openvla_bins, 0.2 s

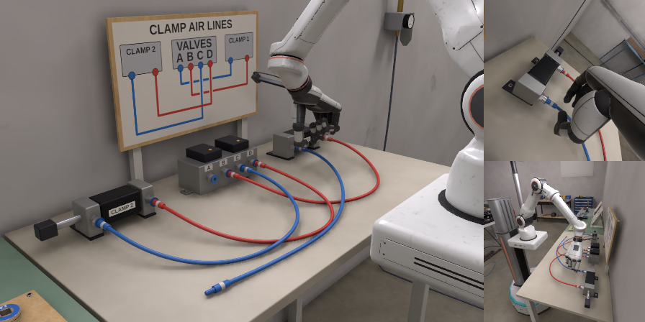R 193 -41 1322, 3 95 32, 69 -25 68, 10, tips 25 44 155, 25 90 157, 9 62 105, -14 58 93, -30 56 83. Base. Camera 473, -1 -94 -34

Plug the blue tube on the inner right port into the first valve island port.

124 116 103 128 119 125 18 128 128 128 128 128 128 128 128 128 128 128 128 128 127 129 128 128 128
